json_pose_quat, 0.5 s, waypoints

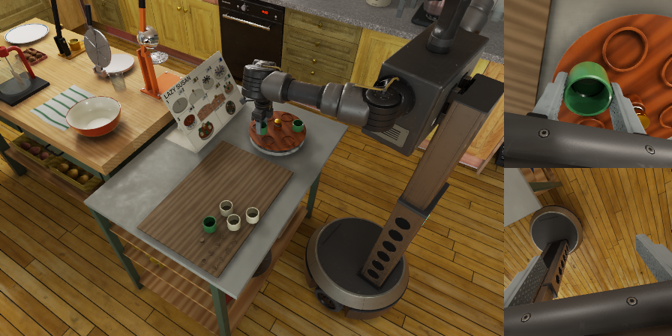R 324 -417 500, 0 0 -100, 0 -100 0, 110. L 562 191 106, 0 0 -100, 27 -96 0, 49. Base. Camera -201 1068 1138, 46 -49 -75, -73 -68 0
{"right": {"position": [0.324, -0.417, 0.500], "rotation": [0.000, 1.000, 0.000, 0.000], "gripper": 0.110}, "left": {"position": [0.562, 0.191, 0.106], "rotation": [0.002, -0.991, -0.137, 0.002], "gripper": 0.049}, "base": [0.000, 0.000, 0.000]}

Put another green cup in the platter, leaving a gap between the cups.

{"right": {"position": [0.323, -0.417, 0.500]}, "left": {"position": [0.623, 0.086, 0.108], "rotation": [-0.002, -0.991, -0.136, 0.001], "gripper": 0.045}}
